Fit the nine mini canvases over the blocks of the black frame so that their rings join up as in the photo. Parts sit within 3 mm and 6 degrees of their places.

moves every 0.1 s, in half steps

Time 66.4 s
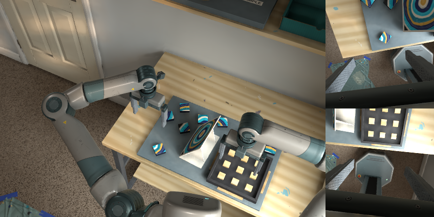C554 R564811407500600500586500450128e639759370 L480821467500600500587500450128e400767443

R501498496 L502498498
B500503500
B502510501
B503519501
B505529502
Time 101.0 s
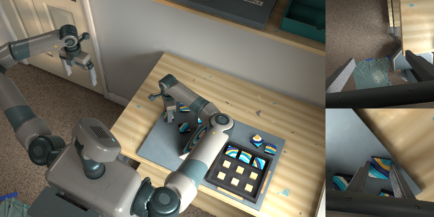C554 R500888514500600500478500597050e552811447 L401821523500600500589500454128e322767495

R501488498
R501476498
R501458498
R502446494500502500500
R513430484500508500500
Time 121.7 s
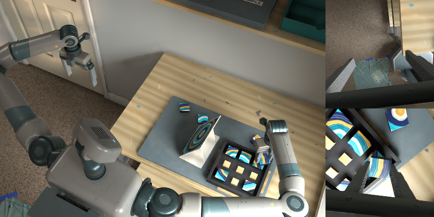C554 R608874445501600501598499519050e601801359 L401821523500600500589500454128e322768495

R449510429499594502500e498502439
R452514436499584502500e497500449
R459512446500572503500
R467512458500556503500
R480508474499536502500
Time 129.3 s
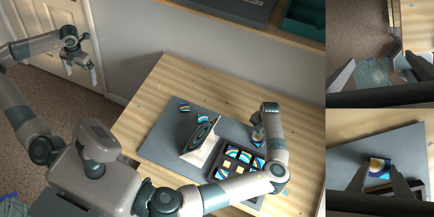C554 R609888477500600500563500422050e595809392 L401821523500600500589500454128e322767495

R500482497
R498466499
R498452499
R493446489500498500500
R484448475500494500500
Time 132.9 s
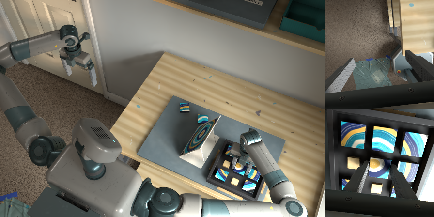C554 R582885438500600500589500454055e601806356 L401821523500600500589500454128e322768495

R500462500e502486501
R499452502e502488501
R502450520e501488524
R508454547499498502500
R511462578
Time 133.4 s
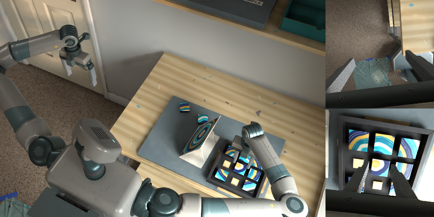C554 R583876443500600500589500454055e601802358 L401821523500600500589500454128e322767495

R513468602499498502514
R508474622497496500500
R502478632497494500500
R491484642498492499500e468498649
R480490643501490498500e459500647
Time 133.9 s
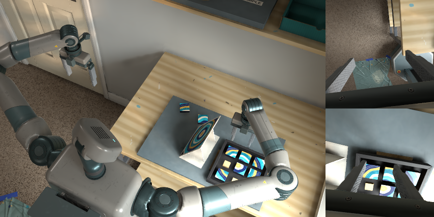C554 R584871470498600497590500457069e598803384 L401821523500600500589500454128e322767495

R463500639501486498500e451502645
R446506631501482498500e443508639
R428512619501478498500e440510623
R412516604504474498500e441508609
R397522587504472498500
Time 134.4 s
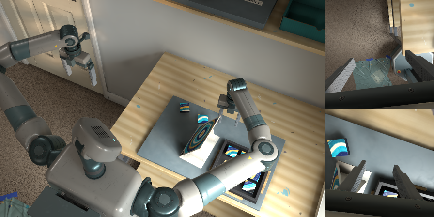C554 R571874497499600497596500471069e586803412 L401821523500600500589500454128e322767495

R390522573504472498500
R390522558504474498500
R394520546506474499500
R410518533504478501500
R426514522503482500500
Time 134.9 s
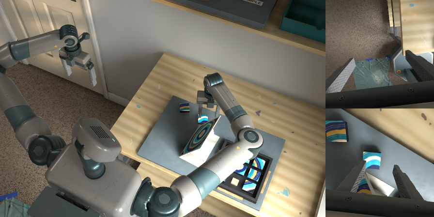C554 R550878508500600500599500489069e576807426 L401821523500600500589500454128e322767495

R454508512502488501500
R478504505
hold
hold
hold
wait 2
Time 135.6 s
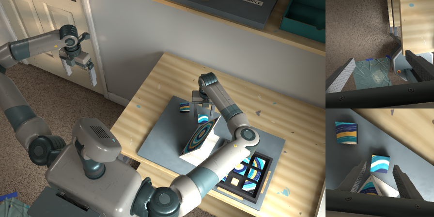C554 R544879510500600500600500494069e573808429 L401821523500600500589500454128e322767495

R501512496
R501528496
R501538496e493514505
R501536498e492512507
R500526497e493512505
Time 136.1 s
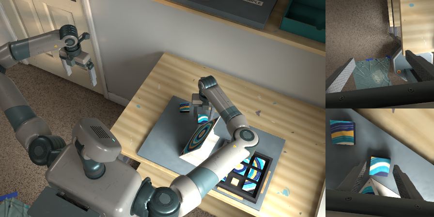C554 R544885510500600500600500494069e573810429 L401821523500600500589500454128e322767495

R500520497501500498495
hold
R501506496500500500495
hold
R503500497500500500495
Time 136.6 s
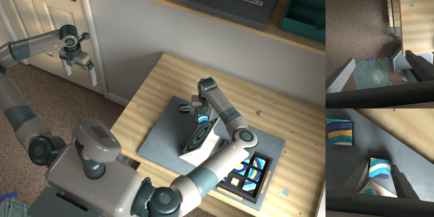C554 R544888509500600500600500494058e573812429 L401821523500600500589500454128e322767495

R501498498
R501498498500502500495
hold
R500498497500500500495
hold
R500496497
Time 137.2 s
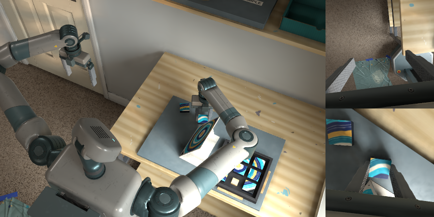C554 R544888510500600500600500494050e572812429 L401821523500600500589500454128e322767495

R501486498
R501474498
R501460496
R504448495
R522444498500494500500
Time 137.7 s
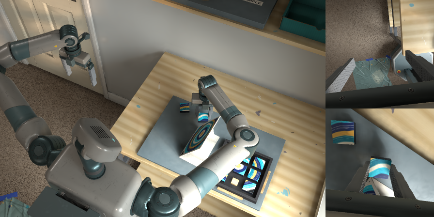C554 R544882509500600500600500494050e573809429 L401821523500600500589500454128e322767495

R547446496500488500500
R574454488500478500500
R593462477500470500500
R605470461500462500500e539478454
R608478448500458500500e545482441
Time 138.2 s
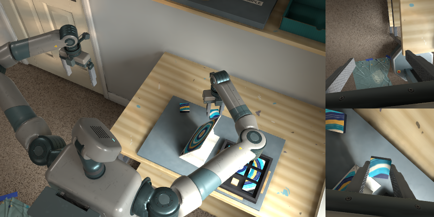C554 R559873507500600500599500511050e579804423 L401821523500600500589500454128e322767495

R603484432500452500500e550484428
R595490417500448500500e552492419
R576496399500444500500e555498403
R554502384500442500500e554498394
R526508372500442500500
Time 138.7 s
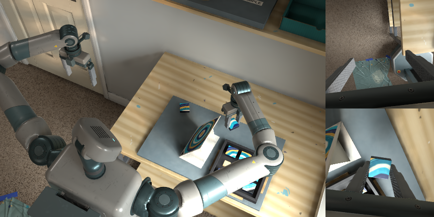C554 R578871489500600501588499548050e591802404 L401821523500600500589500454128e322767495

R504512364500444500500
R482516363497446500500
R467518366497448500500
R458520374497452500500
R452518384499458502500
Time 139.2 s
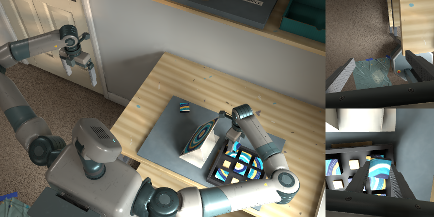C554 R575875461501600501562499578050e599803378 L401821523500600500589500454128e322767495

R454518401499466502500e511500429
R460514422499474502500
R475510452497484500500
R486504476
hold
